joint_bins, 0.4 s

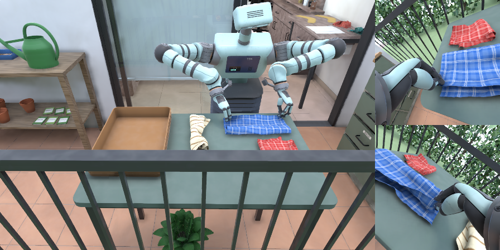R joints 116 74 -93 115 -137 50 -111, 627 -125 847, 13 28 -95, 97 14 17, 0, tips 12 46 99, 19 43 104, 3 43 103. L joints 125 61 -96 118 93 -98 165, 594 117 845, 20 -24 -95, -76 -64 0, 0, tips 11 -47 99, 17 -35 101, 3 -44 104. Torso joints 82. Base. Camera 1523 -262 1468, -81 -4 -59, -4 100 -2

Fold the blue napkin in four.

128 128 128 130 126 129 130 0 128 128 128 128 128 128 128 128 128 128 128 128 130 128 127 130 0 128 128 128 128 128 128 128 128 128 128 128 128 128
